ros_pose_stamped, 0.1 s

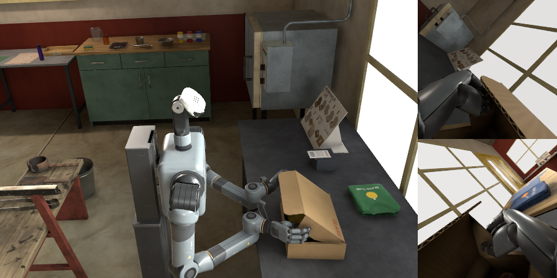R 522 -137 145, 99 14 -5, 15 -97 18, 7, tips 16 36 123, 25 63 125, 6 57 125, -13 53 119. L 550 160 172, 97 -24 -4, -24 -96 -17, 0, tips 17 -39 123, 24 -55 126, 6 -53 124, -13 -50 120. Base. Camera 191 -1305 1210, -3 87 -48, 100 1 -4
right_pose: {position: {x: 0.5219, y: -0.1368, z: 0.1452}, orientation: {x: 0.715, y: 0.116, z: 0.689, w: 0.014}}
right_gripper: {position: 0.0073}
right_thumb: {thumb_x: 0.0161, thumb_y: 0.0362, thumb_z: 0.1231}
right_index: {index_x: 0.0249, index_y: 0.0626, index_z: 0.1251}
right_middle: {middle_x: 0.0056, middle_y: 0.0574, middle_z: 0.1249}
right_ring: {ring_x: -0.0131, ring_y: 0.0529, ring_z: 0.1192}
left_pose: {position: {x: 0.5496, y: 0.1597, z: 0.1719}, orientation: {x: 0.705, y: -0.146, z: 0.694, w: 0.025}}
left_gripper: {position: 0.0000}
left_thumb: {thumb_x: 0.0170, thumb_y: -0.0394, thumb_z: 0.1233}
left_index: {index_x: 0.0241, index_y: -0.0547, index_z: 0.1255}
left_middle: {middle_x: 0.0056, middle_y: -0.0533, middle_z: 0.1244}
left_ring: {ring_x: -0.0129, ring_y: -0.0501, ring_z: 0.1205}
base: {forward: 0.0000, left: 0.0000, turn_left: 0.000}

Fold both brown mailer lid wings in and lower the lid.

right_pose: {position: {x: 0.5170, y: -0.1376, z: 0.1459}, orientation: {x: 0.719, y: 0.128, z: 0.683, w: 0.006}}
right_gripper: {position: 0.0312}
right_thumb: {thumb_x: 0.0161, thumb_y: 0.0222, thumb_z: 0.1241}
right_index: {index_x: 0.0259, index_y: 0.0746, index_z: 0.1241}
right_middle: {middle_x: 0.0056, middle_y: 0.0744, middle_z: 0.1249}
right_ring: {ring_x: -0.0151, ring_y: 0.0699, ring_z: 0.1202}
left_pose: {position: {x: 0.5496, y: 0.1571, z: 0.1709}, orientation: {x: 0.706, y: -0.152, z: 0.692, w: 0.026}}
left_thumb: {thumb_x: 0.0190, thumb_y: -0.0569, thumb_z: 0.1162}
left_index: {index_x: 0.0222, index_y: -0.0358, index_z: 0.1166}
left_middle: {middle_x: 0.0056, middle_y: -0.0504, middle_z: 0.1225}
left_ring: {ring_x: -0.0130, ring_y: -0.0489, ring_z: 0.1200}
